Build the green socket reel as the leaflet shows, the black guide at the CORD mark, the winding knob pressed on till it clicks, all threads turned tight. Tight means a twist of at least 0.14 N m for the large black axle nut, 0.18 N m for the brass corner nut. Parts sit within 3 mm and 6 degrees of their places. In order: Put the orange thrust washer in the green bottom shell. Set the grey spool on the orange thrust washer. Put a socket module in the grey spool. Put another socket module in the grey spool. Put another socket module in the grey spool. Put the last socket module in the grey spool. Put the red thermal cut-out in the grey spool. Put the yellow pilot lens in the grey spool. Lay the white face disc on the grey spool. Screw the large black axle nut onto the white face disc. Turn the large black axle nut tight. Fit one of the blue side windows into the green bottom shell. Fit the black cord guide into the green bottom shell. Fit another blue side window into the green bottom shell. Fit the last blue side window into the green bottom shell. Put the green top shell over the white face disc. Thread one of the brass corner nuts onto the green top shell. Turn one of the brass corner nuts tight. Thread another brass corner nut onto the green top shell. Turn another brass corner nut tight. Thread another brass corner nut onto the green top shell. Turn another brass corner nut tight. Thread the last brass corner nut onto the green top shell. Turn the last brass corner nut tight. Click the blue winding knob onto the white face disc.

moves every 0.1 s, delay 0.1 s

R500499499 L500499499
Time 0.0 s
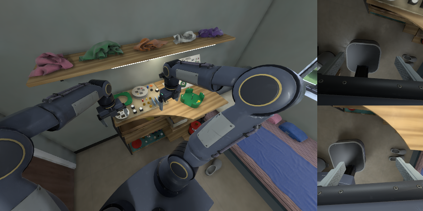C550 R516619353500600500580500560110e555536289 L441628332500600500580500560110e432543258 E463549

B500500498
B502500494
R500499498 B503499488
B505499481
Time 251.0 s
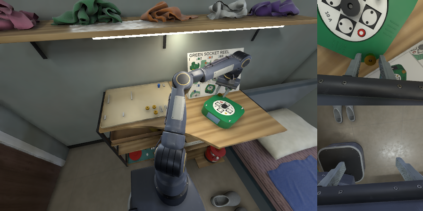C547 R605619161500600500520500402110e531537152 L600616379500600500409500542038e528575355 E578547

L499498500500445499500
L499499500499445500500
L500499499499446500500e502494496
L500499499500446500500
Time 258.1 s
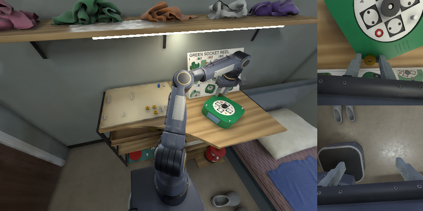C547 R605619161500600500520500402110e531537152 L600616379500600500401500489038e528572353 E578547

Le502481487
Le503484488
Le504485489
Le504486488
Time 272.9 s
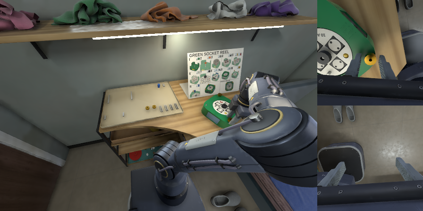C547 R605620161500600500520500402110e531537153 L594615329500600500501500400038e552543264 E578547

L499500501500446500500
L499499501500445500500e525522485
L499500500500445500500e520518490
L499500500499444500500e510509496
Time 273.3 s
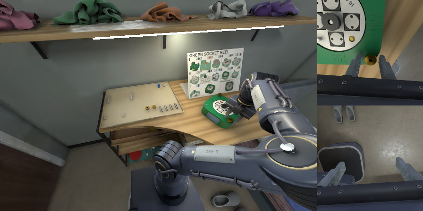C547 R605620161500600500520500402110e531537153 L594615329500600500572500430038e561551258 E578547

L498500500499445500500e502501500
L499500501500446500500e500500501
L499500500500445500500e500500500
L499499500500445500500e500500501
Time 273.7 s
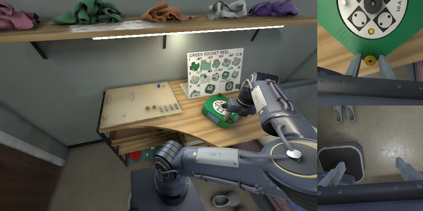C547 R605620161500600500520500402110e531537153 L594615329500600500600500502038e562552258 E578547

L499499500500445500500e500499501
L499500500500444500500e500500501
L499500500500445500500e500500501
L499499500500445500500e500500501
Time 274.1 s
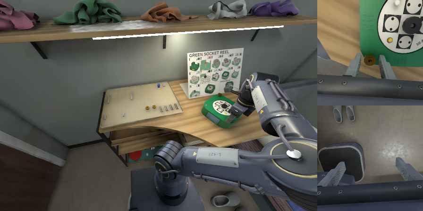C547 R605620161500600500520500402110e531537153 L594615329500600500569500573038e562552258 E578547

L499499501500444500500e500500501
L499500501500445500500e500500501
L499500500500445500500e500500500
L499499500500449500500e500500500
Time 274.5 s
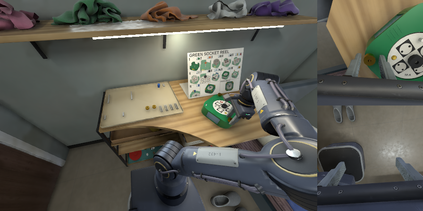C547 R605619161500600500520500402110e531537153 L594615329500600500495500600038e562552258 E578547

L499499500500468500500
L499500501500487500500
hold
L500500500500500499462
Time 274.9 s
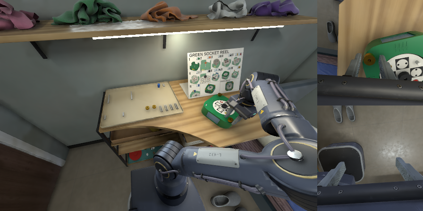C547 R605619161500600500520500402110e531537153 L594615329500600499467500594038e562552258 E578547

L500499500
L499499500
hold
hold
hold
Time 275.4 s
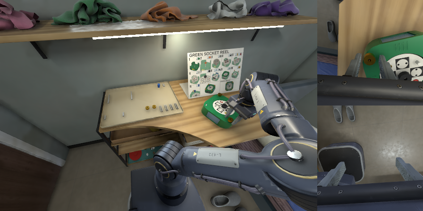C547 R605619161500600500520500402110e531537153 L594615329501600500467501594038e562552258 E578547

hold
hold
hold
hold
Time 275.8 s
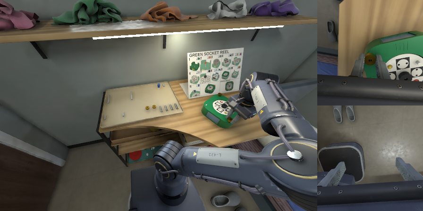C547 R605619161500600500520500402110e531537153 L594615329501600499467501594023e562552258 E578547

L499500501500504500500
L499500501500523500500
L499500501500544500500
L499501501500554500500
